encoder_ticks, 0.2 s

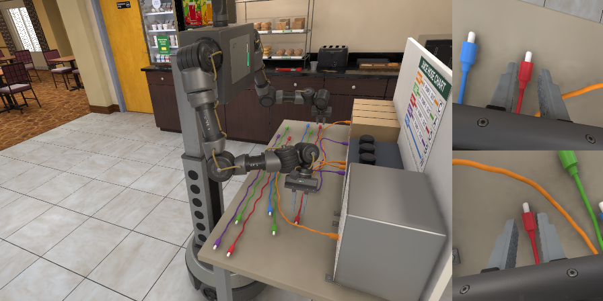R joints 12 13 -19 97 -26 -113 129, 452 -301 54, 1 -45 -89, -100 -3 0, 25. L joints 4 27 8 89 -13 -93 94, 427 568 45, -1 45 -89, 100 2 0, 25. Torso joints 919. Base. Camera 561 -1073 715, -39 79 -47, 91 41 -7
2184,2198,1828,3149,1756,760,3512,25,2088,2352,2144,3065,1897,991,3119,25,919,0,0,2048

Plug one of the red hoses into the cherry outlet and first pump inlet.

2187,2213,1798,3102,1760,811,3541,25,2089,2357,2119,3034,1908,1019,3134,25,919,0,0,2048
